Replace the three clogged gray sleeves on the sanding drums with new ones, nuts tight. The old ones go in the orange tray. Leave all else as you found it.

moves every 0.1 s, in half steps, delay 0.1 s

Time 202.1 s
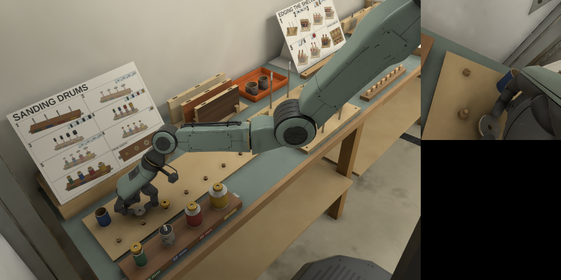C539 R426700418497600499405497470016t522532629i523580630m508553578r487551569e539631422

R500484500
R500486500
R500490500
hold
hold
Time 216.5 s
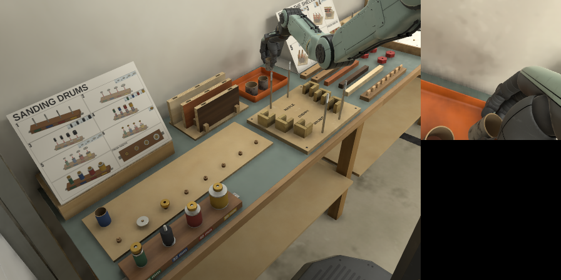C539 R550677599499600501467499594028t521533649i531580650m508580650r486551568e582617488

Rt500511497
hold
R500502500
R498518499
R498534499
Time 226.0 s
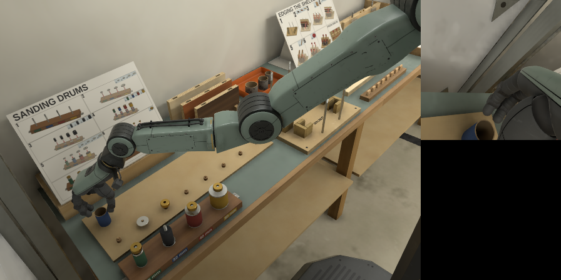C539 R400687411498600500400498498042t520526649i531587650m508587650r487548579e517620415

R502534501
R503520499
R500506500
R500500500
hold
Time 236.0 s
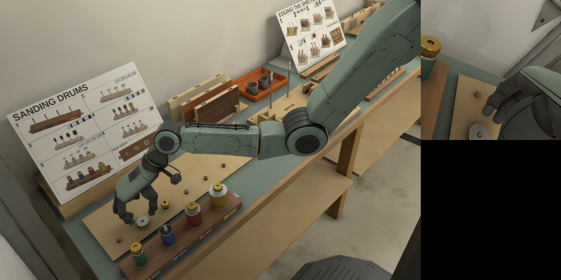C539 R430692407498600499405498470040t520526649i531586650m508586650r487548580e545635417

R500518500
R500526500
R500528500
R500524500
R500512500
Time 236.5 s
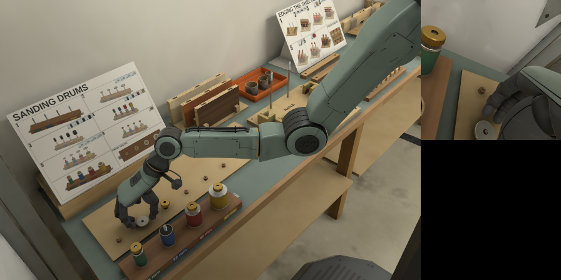C539 R430697407498600499405498470040t520527649i531586650m508586650r487548580e544635417

hold
hold
Rt500503500i499497500m500497500
Rt500505500i499495500m500495500
Ri500495500m500495500
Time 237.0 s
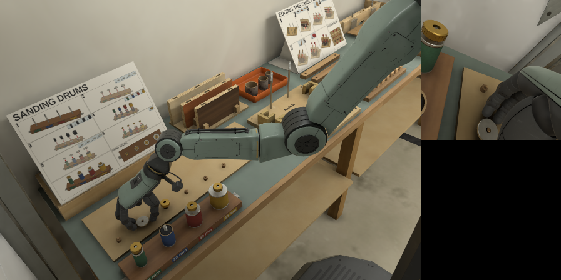C539 R430698407498600499405498470039t520527649i531585650m508585650r487548580e544635417

R500504500500498500500t500506500i500495500m501495500
Rt500505500i500495500m501495500
Rt500501500i500495500m500499500
Rt500508498i500497499m500497499r500500499
Rt501516496i499495498m499494497r500500497
Rt501522494i499492497m499491496r500500496
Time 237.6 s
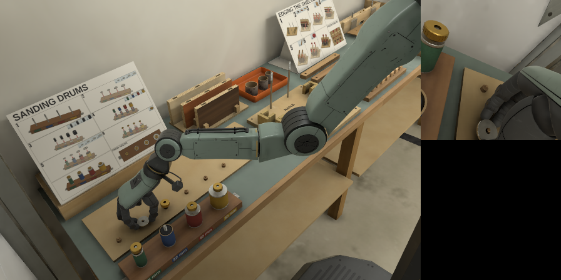C539 R430698407498600499405498469029t520530649i531578650m508579650r487548579e544635417

R500500500r500500496
R500488500i499491497m500491497r500500497
R500468500500502500500i498491498r500500497
R499440502r500501497
R503418499
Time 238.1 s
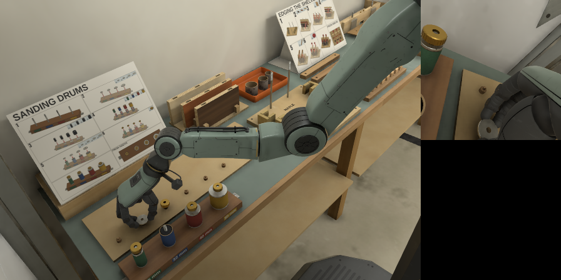C539 R430695407498600499405498470026t520533649i531577649m508579650r487548574e544635417

R514410488r500501497
R530414472500502500500
R551442451r500501497
R569470434501502498500
R578492428501504498500
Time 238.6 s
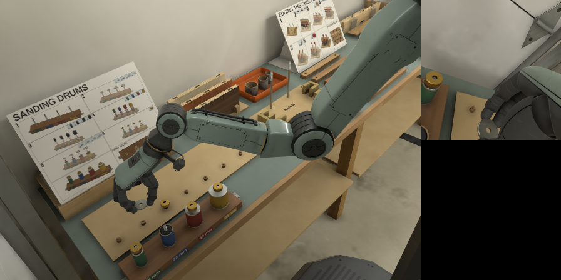C539 R435675403497600499404497471026t520533649i531577650m508579650r487550570e549638415

R572502433r500501499
R548520455
R522532478499500497500
R507524492
hold
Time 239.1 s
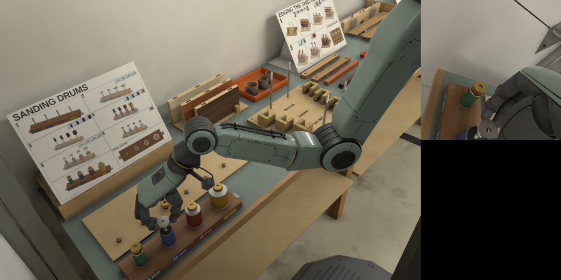C539 R452676387497600500404497473026t520533649i531578650m508579650r486551568e563643410

hold
hold
R500502500
R499504502500498500500
R499504502500488500500
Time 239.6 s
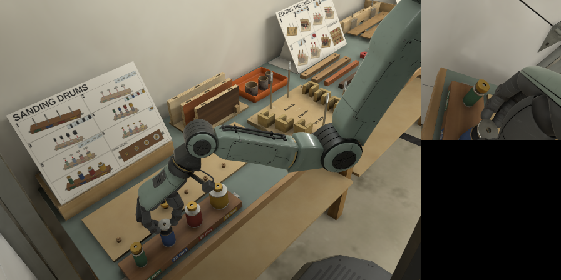C539 R452677387498600499404498473026t520533649i531578650m508579650r486551568e563644410

R500504500500480500500
R500502500500476500500
R500502500500474500500
R500502500500474500500
R499502502498476499500
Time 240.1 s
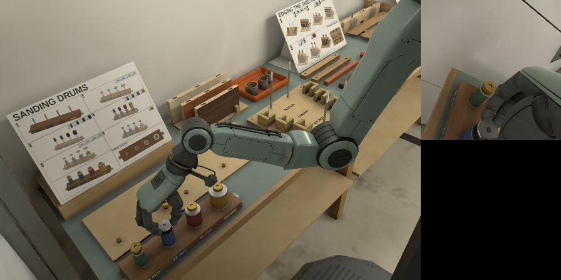C539 R452679387498600499410498456026t520533649i531578650m508579650r486551568e561643412

R499500502498486499500
hold
hold
R502508501
R500514500
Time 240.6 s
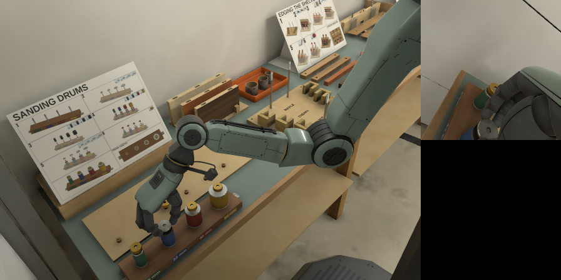C539 R452679387498600499416498446026t520533649i531578650m508579650r486551568e559642413

R500516500
R500516500
hold
hold
hold
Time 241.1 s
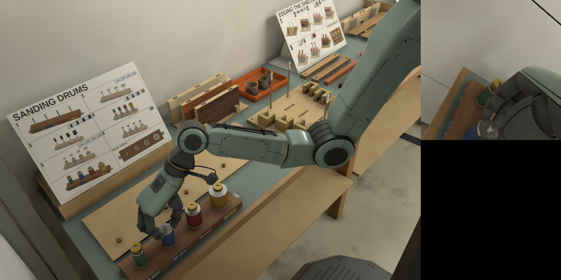C539 R452682387499600499416498446026t520533649i531578650m508579650r486551568e560642413

R500502500t501515497i499493498m500493498
R500502500500498500500t500505499i500498499m500498499
Rt500499500i500501500m500501500
hold
Ri500501500m500501500
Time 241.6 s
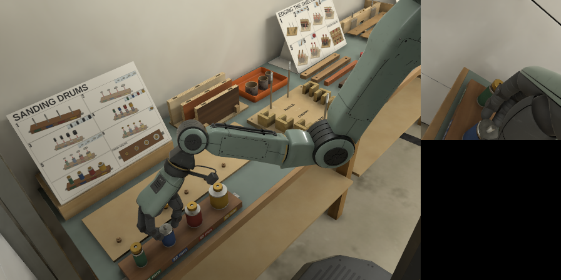C539 R452682387499600499416498446029t520531649i531579650m508580650r486551568e560642413

R500498500t500499500
R500486500t500497500i500503500m500503500
R499472504502502501500t500494500i499508500m500506500r500499503
R496458520502506501500t500496500i499506500m500505500r500498507
R493454540501510498500i500503500r500497508
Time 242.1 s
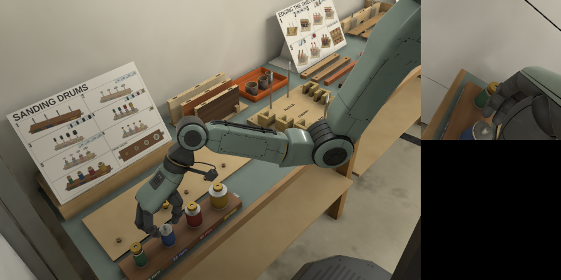C539 R452679387498600499416498446037t520528649i531583650m508584650r487551568e559642413

R488470572501516498500r500499507
R481490597501522498500t500501500r500500505
R481506605501524498500r500500503
R480516601501522498500
R485544579501518498500r500500501
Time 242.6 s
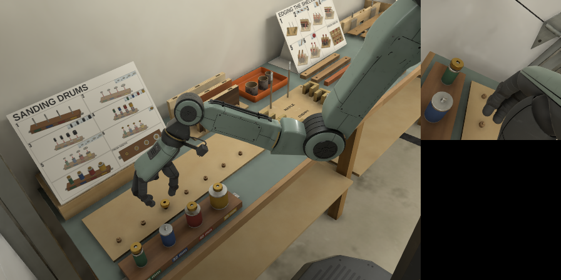C539 R448674411500600499407499463041t520526649i531586650m508586650r487549579e556641418

R491570554502512501500
R496572526502506501500
R499554508
R500530500
hold
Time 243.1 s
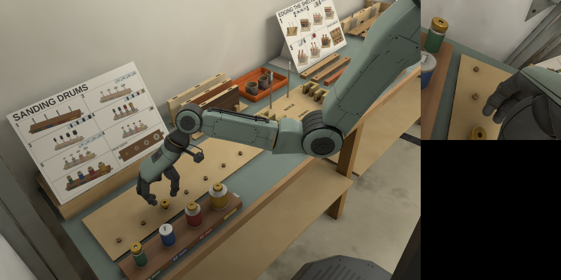C539 R446688421501600499405500470041t520527649i531586650m508586650r487549580e557641421

R501500498
hold
R500502500t500502500i500498500m500498500
R500512500t500505500i500495500m500495500
R500524500t500505499i500497499m500497499r500500499
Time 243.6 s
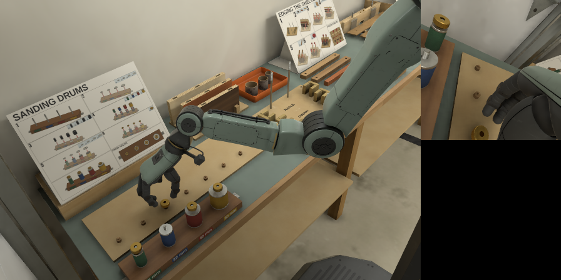C539 R446690421500600500405500470038t520528649i531585650m508585650r487549580e557641421

R502528501t500501500i500499500m500499500r500499500
R502526501t500502500i500499500m500499500
R500516500t500508498i499495499m500495499r500500498
Rt499500500i500499500m501500500r500501500
Rm501500500
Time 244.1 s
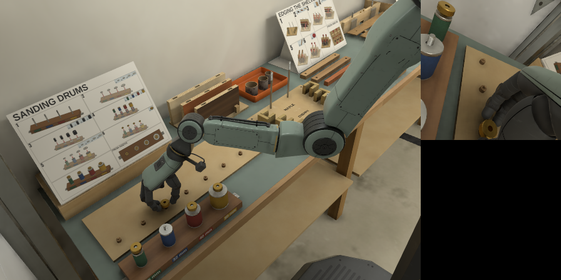C539 R446696421500600500405500470025t520535648i530579649m508580649r487548578e558641421

Rm500501501
Rt500500501i500499500m500499500r500500501
Rt500504500i500495500m500495500
Rt500505500m500495500
Rt500506500i500495500m500495500
Rt500501500i500495500m500498500
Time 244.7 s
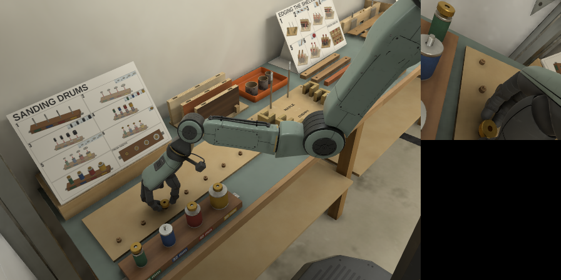C539 R446696421500600500405500470025t519534649i531578650m508578650r487549580e558641421

R500500500500498500500i500499500m500499500
Rt501508498i499498499m500496499r500500499
Rt502516495i499495498m499493497r500500496
Rt502521494i499492497m499491496
Rt502519494i499491497r500500496
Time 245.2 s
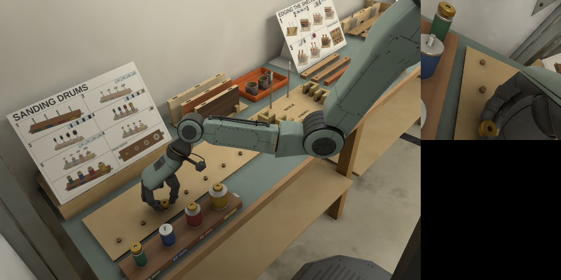C539 R446696421500600500405500469020t520537648i531575650m508576650r487549578e557641421

R500498500m500491496r500500497
R502482501r500500497
R500460500500502500500r500500497
R501432498r500501497
R502408492500496500500
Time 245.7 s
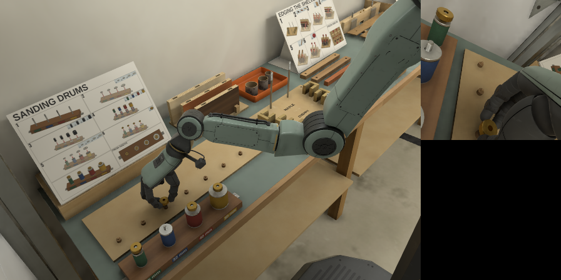C539 R446692421500600500405500470018t520538648i531575650m508576650r487549573e558641421

R506406468500476500500t501517495r500501497
R509422438501454498500
R513454414501438498500
R515482400501428498500r500501498
R519498395499424497500
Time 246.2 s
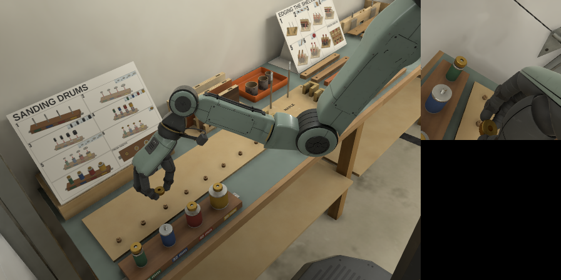C539 R448671409499600501418500443018t519538648i531575649m508576649r487550569e552639420

R517502401498426499500
R512516430498448499500
R508528463498472499500
R504522487496488499500
R501506498
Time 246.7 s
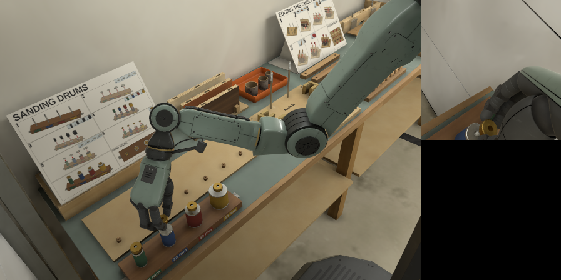C539 R452675388500600501459501409018t519538648i531575649m508576649r487551567e544635415

hold
hold
R500502500
R499504502
hold
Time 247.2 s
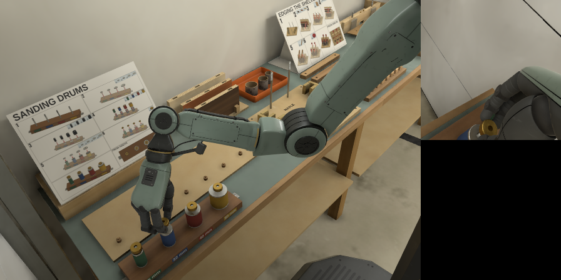C539 R452675387500600500460500408018t519538648i531575649m508576649r487551567e543634416

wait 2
R502500501
hold
R502502501500506500500
R502502501500514500500
R502502501500518500500
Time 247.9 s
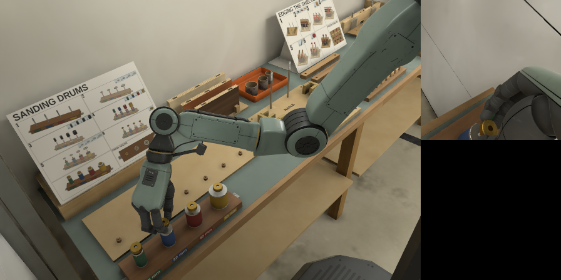C539 R452676388500600500460500408018t519538648i531575649m508576649r487551567e544635416

R500504500500518500500
R500502500500518500500
R500502500500516500500
hold
R500500500502502501500
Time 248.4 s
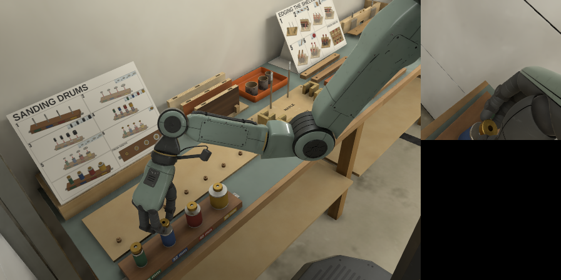C539 R452677388500600500445500416018t519538648i531575649m508576649r487551567e549637415

R500500500
hold
hold
R500504500
R500508500
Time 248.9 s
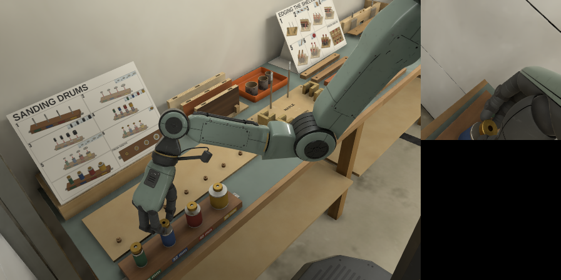C539 R452677388500600500443500418018t519538648i531575649m508576649r487551567e549638415

R502508501
R502504501500502500500
R500502500500510500500
R502502501500520500500
R502500501500538500500
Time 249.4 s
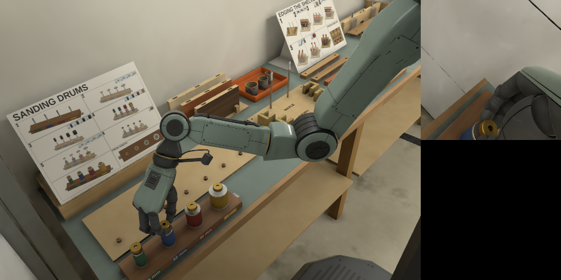C539 R452679387500600500441500419018t519538648i531575649m508576649r487551567e550638415

R500502500500552500500
R502502501500558500500
R502500501500558500500
R500502500500556500500
R500502500502554501500
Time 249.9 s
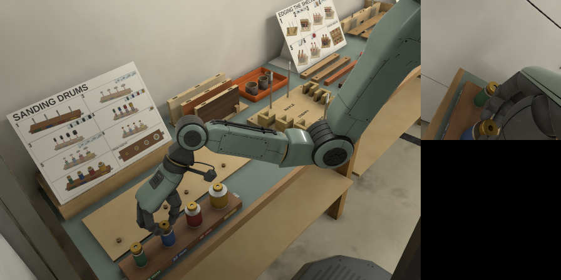C539 R452679387500600500411500454018t518538648i531575649m508576649r487551567e560642412

R502500501502552501500
R502500501502550501500
R500500500502530501500
hold
R502500501500502500500
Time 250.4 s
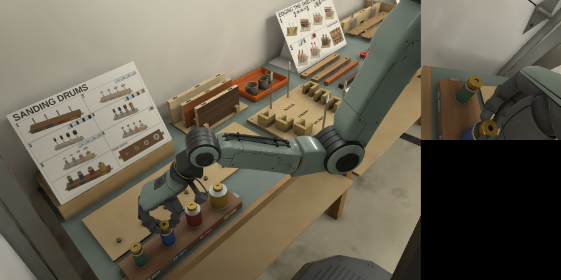C539 R452679387500600500400500497018t518538648i531575649m508576649r487551567e564644408

hold
Rt504517495i498490497r500501500
Rt503513497i498493498m500493498
Rt501504499i499498499m500497499r500499500
R497502501501500498500t499500500i501500500m500501500r500499500
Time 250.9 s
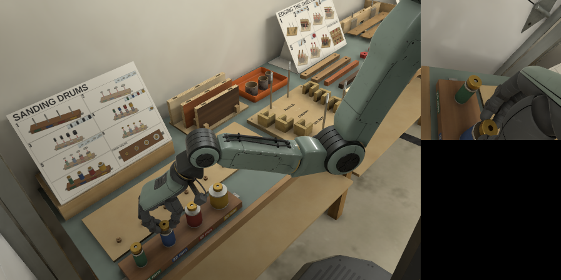C539 R452679387500600500400500498019t519538648i531575649m508576649r487552567e564644408

R485504500500500487500t500499500i501500500
R473502498500500479500i500501500m500501500
R471500486501498484500t500501499m500501500
R474500477t500503499i500504500m500503500
R473498479t502508498i500503500
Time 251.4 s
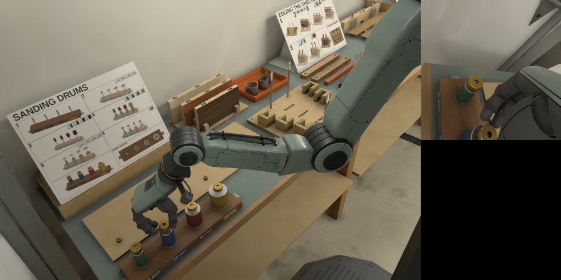C539 R449679386511599501401511497031t517527650i531576649m508578650r487551567e554640406

R468498488t502513498
R463498503t500516497
R467498519499500502500t497516497
R478498531t494512497
R495500536t492506498
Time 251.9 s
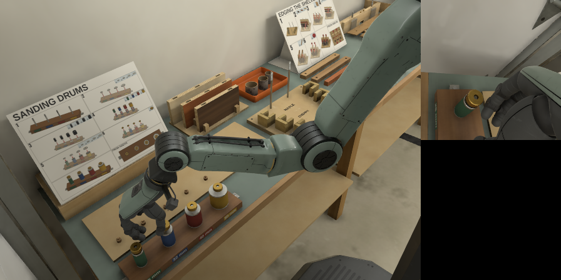C539 R442679384511599501401511497024t524536648i531579649m508580650r487551567e548636405

R512498529t496500500
R523498520t500493502r500498505
R527500507t502491502i500501500r500499506
R529502495t503490502r500499506
R527502481t504488503r500499505
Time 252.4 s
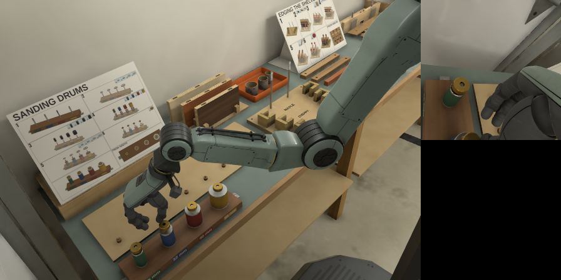C539 R444679391511599501401511497020t516541646i531579649m508580650r487549571e551638408

R521500469t506488503
R507500460t509492502
R491500462t510499501
R475500473t508504500
R467500492t503506499
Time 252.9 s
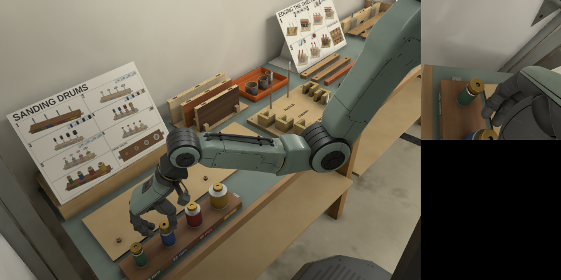C539 R448679385511599501401511497038t519523650i531580649m508580650r487548576e553639406

R470500507t500506499
R477500518t498506499
R486498525t496505499
R495498534t492505499
R510500535t489501500
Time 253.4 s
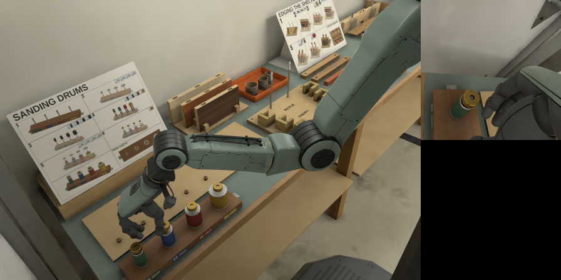C539 R441679385511599500401511497028t529533648i531580649m508580650r487548576e547636406

R524502529t488497501
R533504515t490492501
R537504497t494489502
R531504481t498489502
R520504471t502490502
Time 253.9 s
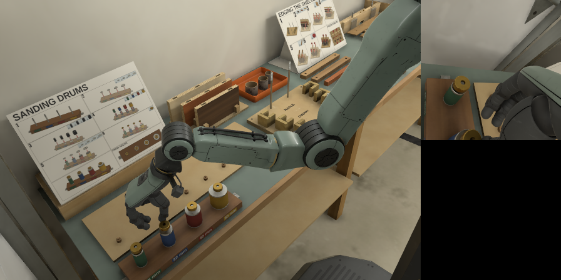C539 R446679391511599500401511497024t513537647i531580649m508580650r487548576e552639408

R505502466t506493501
R492502466t509499501
R479500474t510504500
R469498486t509509500
R468498502t506513499
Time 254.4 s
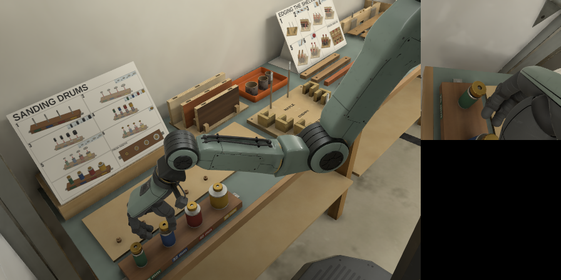C539 R447680384511599501401511497041t515520649i531580649m508580650r487548576e552639405

R471500518t501515498
R482500530t497513498
R495500534t493509498
R510500533t491503499
R523500526t492498500
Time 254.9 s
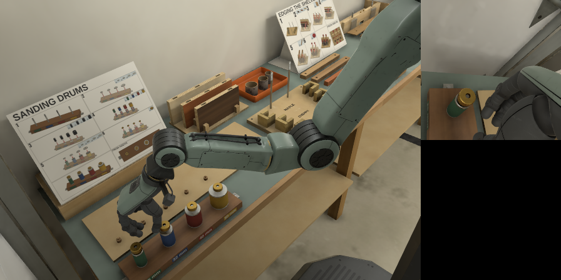C539 R441679386511599500401511497024t527537648i531580649m508580650r487548576e548636406

R532502510t494494501
R533502496t496491502
R529504482t499488503
R522504471t503487503
R508502463t508489503
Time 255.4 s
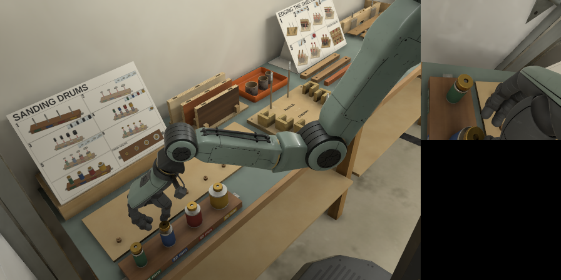C539 R446679391511599501401511497021t513540646i531580649m508580650r487548576e553639408

R493500462t511495502
R478500472t511503501
R469500486t508508499
R467498504t504510499
R473498519t500511498
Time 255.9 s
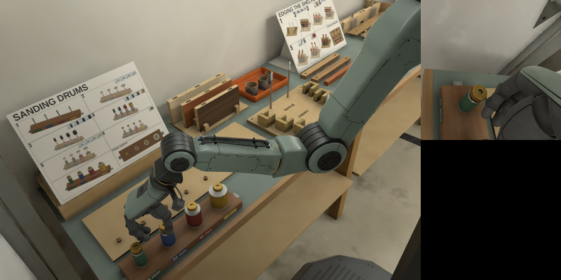C539 R445680383511599501401511497038t523523650i531580649m508580650r487548576e550638405

R485498529t497508498
R495500534t493507498
R509500532t490502500
R523502526t490497501
R534504513t491493502
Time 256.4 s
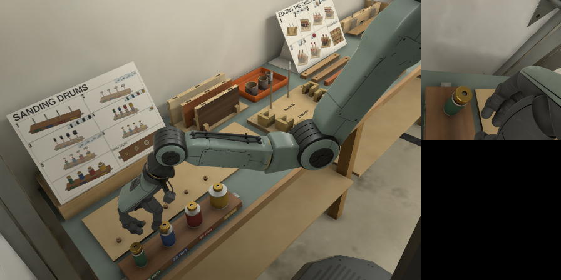C539 R441679388511599500401511497022t526539647i531580649m508580650r487548576e548637407

R537504497t494489502
R533504481t498488502
R526502473t502488502
R516500478t506492502
R506500489t508497501
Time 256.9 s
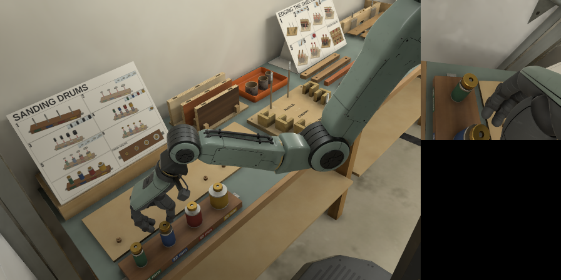C539 R449680388511599501401511497032t511529648i531580649m508580650r487548576e555640407

Rt506501501
R499500502t505503500
Rt504504500
Rt502505499
R494500492t501505499
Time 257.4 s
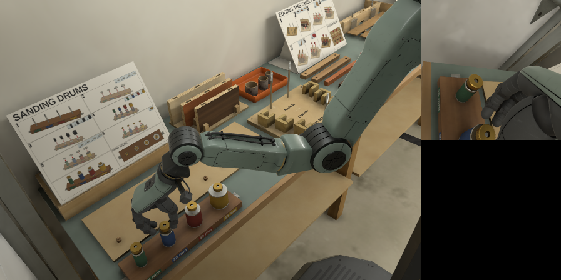C539 R450680387511599501401511497034t520527650i531580649m508580650r487548576e555640407

R486500479t501506499
R478500476t500507499
R469500484t500509499
R465498497t499511498
R467498512t497512498
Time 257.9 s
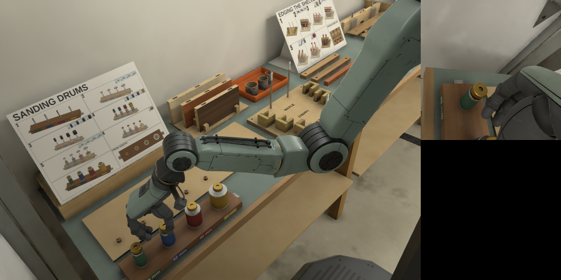C539 R446680383511599501401511497035t523526650i531580649m508580650r487548576e551638405

R478500524
R491500535t494505499
R504500533t494501499
R517500526t495497500
R527502515t497495501
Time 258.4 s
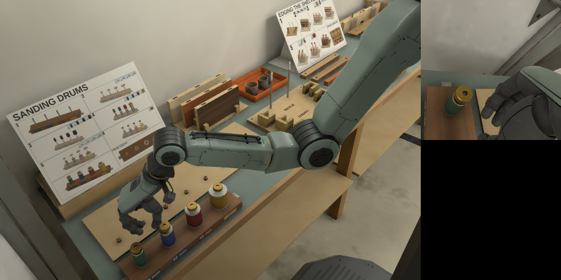C539 R441680389511599501401511497021t519540647i531580649m508580650r487548576e548637407

R531502502t499493502
R529502488t501491502
R524502476t503490502
R522502476500500506500t506491502
R527502481498500518500t509495501
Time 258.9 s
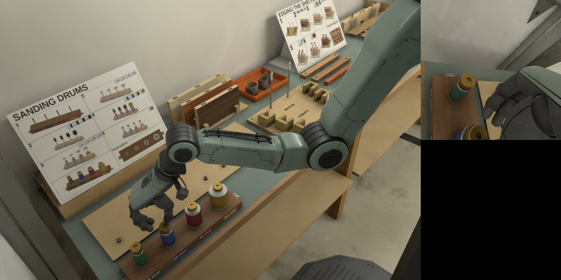C539 R447680390511599501401511497026t512535647i531580649m508580650r487548576e554640408

R524500491498486520500t509500501
R513498500499462510500t503502500r500500501
R501498504499444502500t500503499i499500500r500500502
R497500503498436499500t498503499r500500502
R497502501498442499500r500500502
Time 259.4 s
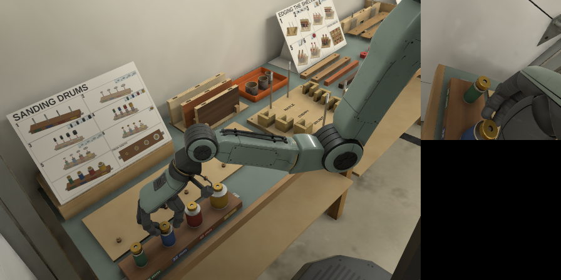C539 R452679387500600501402500478032t521529649i531580649m508580650r487548577e562643410

R498500499500468500500
R500498500500490500500
hold
hold
Rt500501500m500498500
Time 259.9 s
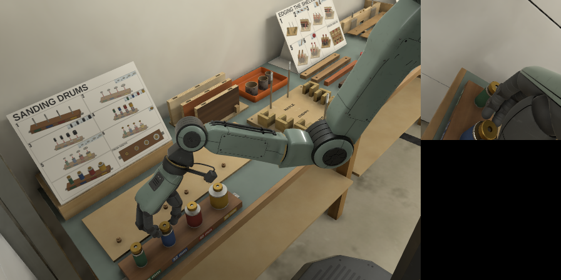C539 R452680387499600500415500447030t519531648i530580649m508580650r487548579e559642412

Rt500504500i500497500m500495500
R500500500500502500500
Rt500503500i500497500m500495500
Rt500499500i500497500m500498500
Ri500497501m500501500
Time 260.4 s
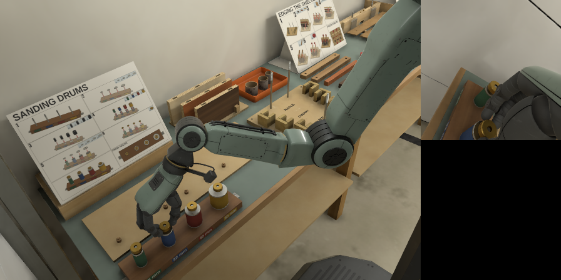C539 R452680387500600500415500448023t519534648i530577649m508576650r487548579e559642412

R500500500500502500500i500496500
R502500501500504500500t501506499i500498499m500496499
R502500501500510500500t502518495i499493497m499490496r500501497
R500500500500520500500t502520495i499492497m499489496r500500496
R500500500500540500500t502521494i498491497m499489496
